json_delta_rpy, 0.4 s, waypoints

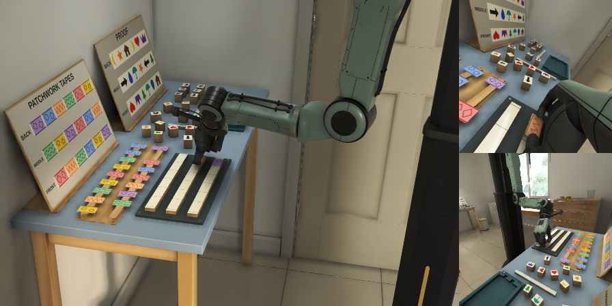R 550 -101 823, 20 5 -98, 28 -96 0, 21, tips 23 28 129, 22 83 131, 8 53 84, -14 49 75. Base. Camera -183 1212 1565, 40 -81 -43, -89 -45 3

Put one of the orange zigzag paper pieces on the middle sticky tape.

{"arm": {"position": {"x": 1.3, "y": 1.1, "z": -6.5}, "rotation": {"roll": -0.5, "pitch": 0.5, "yaw": 1.3}, "grip": 0.16, "thumb": {"thumb_x": 0.0, "thumb_y": 1.0, "thumb_z": -0.5}, "index": {"index_x": 0.1, "index_y": -1.8, "index_z": -0.8}, "middle": {"middle_x": 0.0, "middle_y": 0.0, "middle_z": -0.1}, "ring": {"ring_x": 0.0, "ring_y": 0.0, "ring_z": -0.1}}}
